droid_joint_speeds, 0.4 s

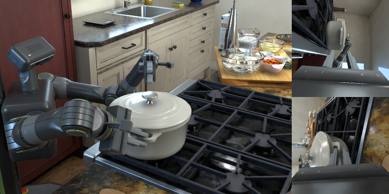R joints 7 121 37 -24 93 4, 403 -674 148, 75 34 -57, -27 -63 -73, 13. L joints 87 -9 64 -93 74 -125, 525 -226 147, -22 -97 -1, -2 0 100, 36. Torso joints 340. Camera 246 -1436 623, 19 89 -41, 98 -21 0

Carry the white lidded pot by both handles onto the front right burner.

[0.01, -0.01, 0.00, -0.01, 0.00, 0.00, 0.75, 0.00, 0.00, -0.02, 0.00, 0.00, -0.01, 0.67, -0.001]
